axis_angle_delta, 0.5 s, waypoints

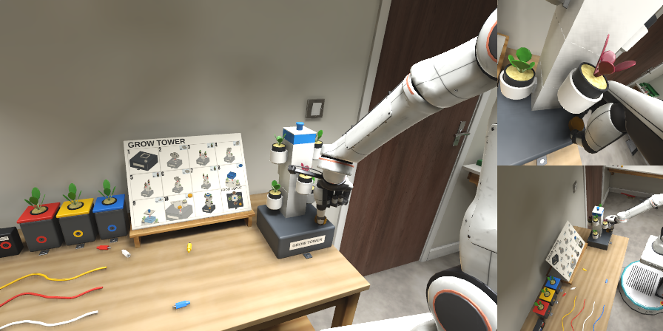R 555 8 116, 0 0 -100, 86 -52 0, 15, tips 19 42 176, 21 93 178, 9 62 95, -14 58 84, -30 57 76. Base. Camera -140 394 616, 90 -17 -39, -17 -98 3

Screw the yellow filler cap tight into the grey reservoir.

position: 0.0 0.0 0.0; rotation: 0.00 -0.04 -1.00 4.7; gripper: 0.0; thumb: 0.6 3.4 -1.3; index: 0.6 -3.6 -1.3; middle: 0.0 0.2 -0.5; ring: -0.1 0.3 -0.5; little: 0.0 0.2 -0.4
base: 0.0 0.0 0.0
